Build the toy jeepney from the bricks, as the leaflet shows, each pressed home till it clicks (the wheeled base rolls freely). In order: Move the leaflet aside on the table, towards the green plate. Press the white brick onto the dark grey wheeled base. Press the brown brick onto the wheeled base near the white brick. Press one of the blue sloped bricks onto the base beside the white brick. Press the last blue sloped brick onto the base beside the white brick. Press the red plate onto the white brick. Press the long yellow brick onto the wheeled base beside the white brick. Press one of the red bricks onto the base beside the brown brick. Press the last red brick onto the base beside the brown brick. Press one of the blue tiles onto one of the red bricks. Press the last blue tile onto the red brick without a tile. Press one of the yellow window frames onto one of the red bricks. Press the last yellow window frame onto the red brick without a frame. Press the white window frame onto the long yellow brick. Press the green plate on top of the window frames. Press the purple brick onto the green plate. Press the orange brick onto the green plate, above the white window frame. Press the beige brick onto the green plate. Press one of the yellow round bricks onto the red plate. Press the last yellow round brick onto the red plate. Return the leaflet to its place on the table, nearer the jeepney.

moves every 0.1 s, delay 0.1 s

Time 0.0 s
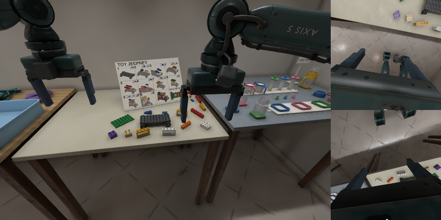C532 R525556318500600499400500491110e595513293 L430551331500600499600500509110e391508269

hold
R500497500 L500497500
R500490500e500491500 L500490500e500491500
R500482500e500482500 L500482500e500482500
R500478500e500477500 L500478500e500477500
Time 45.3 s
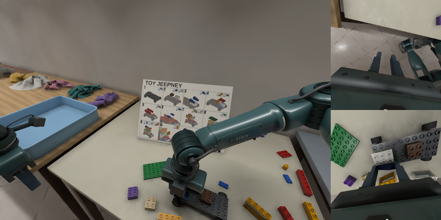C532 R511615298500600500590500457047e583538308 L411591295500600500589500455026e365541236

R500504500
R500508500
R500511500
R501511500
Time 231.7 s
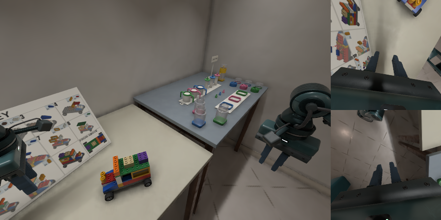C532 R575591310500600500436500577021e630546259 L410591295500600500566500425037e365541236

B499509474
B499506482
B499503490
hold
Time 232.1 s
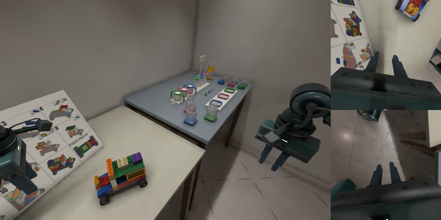C532 R575591309500600500436500577021e630546259 L410591295500600500566500425037e365541236

hold
hold
hold
hold
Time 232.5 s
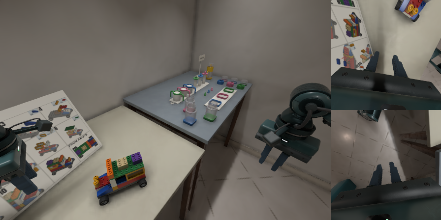C532 R575591309500600500436500577021e630546259 L410591295500600500566500425037e365541236

L497478502501496494500
L491458506501492488500
L479455512502490485500
L468463518502489483500
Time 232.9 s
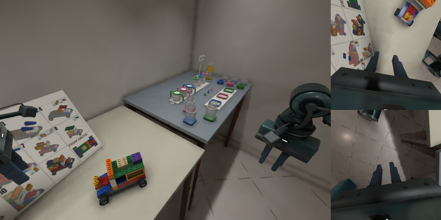C532 R575591310500600500436500577021e630546259 L406578298514599502572491431037e365541232

L461469521503488483500
L459472522504488483500
L458475523504489484500
L457476524505489484500
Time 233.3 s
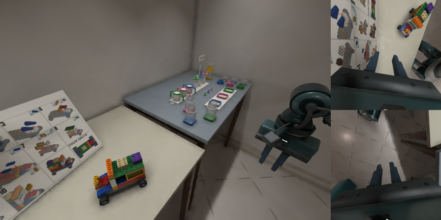C532 R575591310500600500436500577021e630546259 L389566307537592511578475443037e365541230

L456477524505488484500
L455477524506488484500
L455478525506488484500e504489518
L455480525506488485500
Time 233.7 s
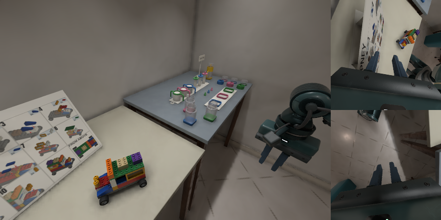C532 R575591310500600500436500577021e630546259 L370557317555579526579460454037e365538237

L458489523506489486500
L464501520506491488500
L478505513504494493500
hold
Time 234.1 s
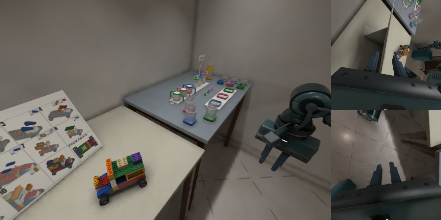C532 R575591309500600500436500577021e630546259 L356555324564566540577450460037e368536247

hold
hold
hold
hold
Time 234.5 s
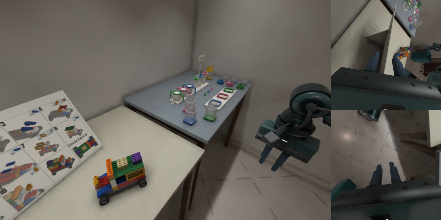C532 R575591309500600500436500577021e630546259 L355555324563566540577450461037e368536247

L500500500
L499500501
hold
hold
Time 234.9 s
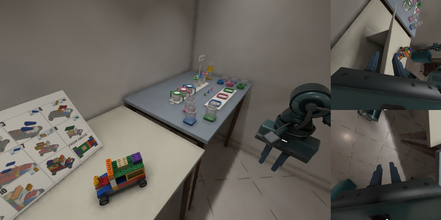C532 R575591309500600500436500577021e630546259 L355555325563566540577450461037e368536247

hold
L509505503500501500500
L518511506
L524519510
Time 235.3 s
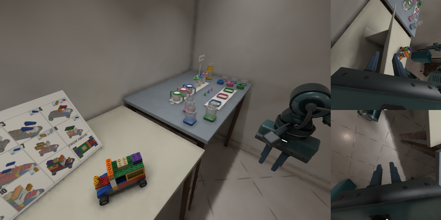C532 R575591309500600500436500577021e630546259 L359557326564566540577450460037e367537246

L525524513
L518520511
L510511506
L503504502
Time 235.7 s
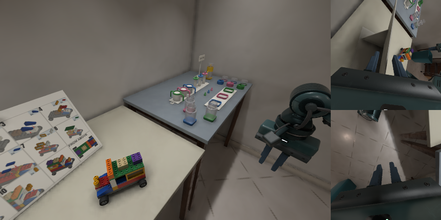C532 R575591309500600500436500577021e630546259 L366565330563566540577450460037e367540243

hold
L500500500
L500500500500500500496
hold
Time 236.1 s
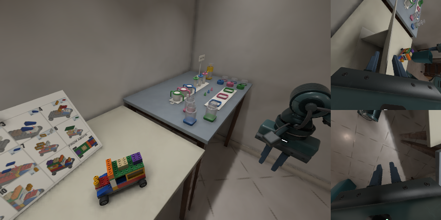C532 R575591309500600500436500577021e630546259 L367565330563566540577450460033e367541243

L500500500500500500496
hold
L500500500500500500496
hold
